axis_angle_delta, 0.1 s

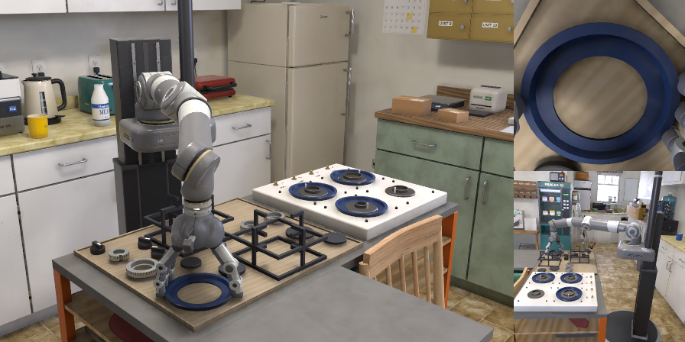R 815 -175 32, 0 0 -100, -63 -78 0, 147, tips 0 -85 177, 30 80 178, 0 85 178, -30 78 179. Base. Camera 1862 -597 645, -84 45 -30, 48 88 0

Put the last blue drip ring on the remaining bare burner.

position: 0.0 0.0 2.6; rotation: -0.11 -0.84 -0.53 0.2; gripper: 13.3; thumb: 0.0 2.3 0.5; index: 0.0 -1.2 0.2; middle: 0.0 -1.8 0.4; ring: 0.0 -0.9 0.2
base: 0.0 0.0 0.0
